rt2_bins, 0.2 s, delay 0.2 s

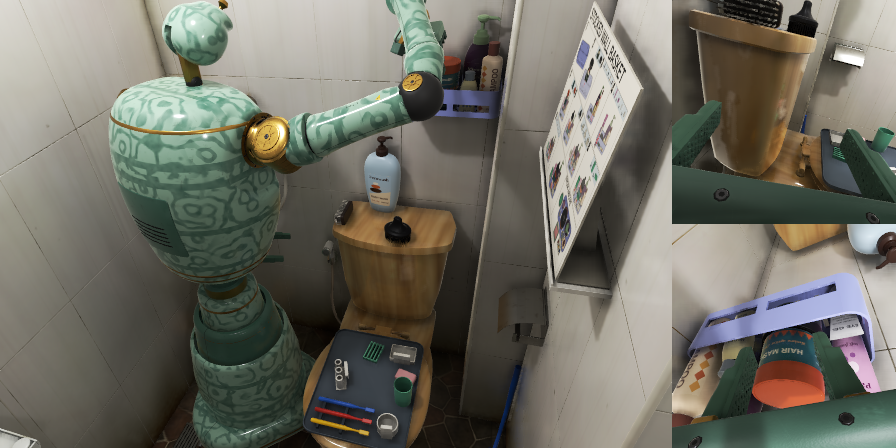R 487 -395 814, 39 -14 -91, -10 98 -19, 51. L 262 5 237, 46 -89 0, -89 -46 -1, 106. Base. Camera -608 -885 1228, 64 49 -60, 56 -83 -7

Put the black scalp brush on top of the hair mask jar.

0 118 127 94 113 141 180 137 128 128 128 128 128 128 9 128 128 128
